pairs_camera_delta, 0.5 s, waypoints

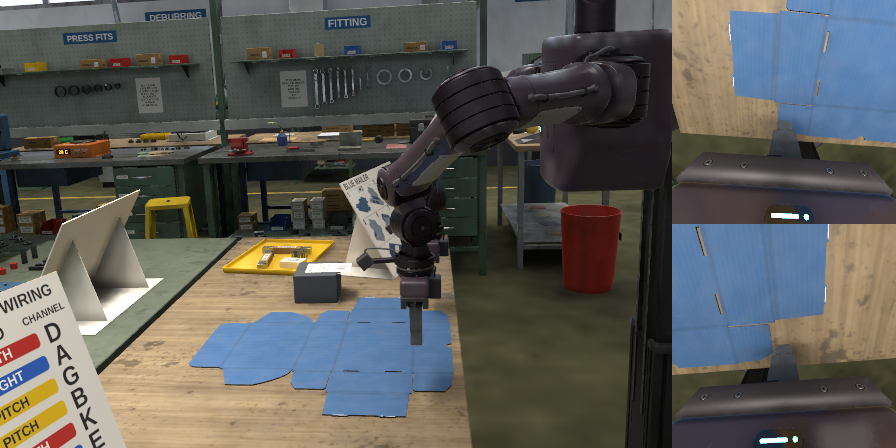R 223 148 1612, 5 97 23, 13 -23 96, 0. L 143 201 1204, 5 97 22, 14 -23 96, 0. Base. Camera 575, -5 -97 -23

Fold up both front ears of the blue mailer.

R: position x=+0 y=+11 z=-2 rotation rx=-0.1 ry=+0.0 rz=+0.0 | L: position x=+20 y=+58 z=-17 rotation rx=-0.1 ry=+0.0 rz=+0.1 grip=+1 | base forward=+0 left=+0 turn_left=+0.0
